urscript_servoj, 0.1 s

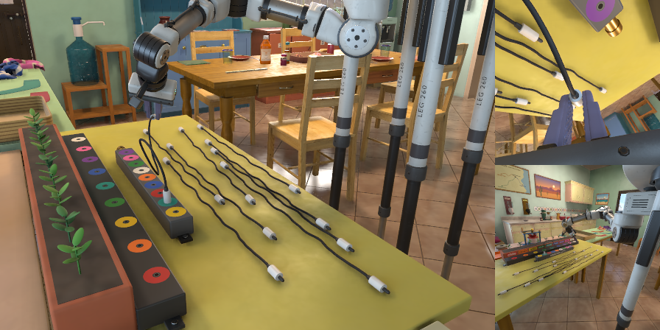R joints 49 107 -110 90 85 -98 -20, 763 -201 135, -14 -57 -81, 86 -48 20, 14. Torso joints 672. Base. Camera 1079 862 434, -46 -80 -38, -87 49 1
servoj([0.8578, 1.8662, -1.9258, 1.5712, 1.4766, -1.7143, -0.3506])
rq_move(223)
set_torso([0.672])
set_base([0.000, 0.000, 0.0000])

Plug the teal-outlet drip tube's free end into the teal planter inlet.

servoj([0.8852, 1.8851, -1.8043, 1.6355, 1.5424, -1.6793, -0.0945])
rq_move(254)
set_torso([0.674])
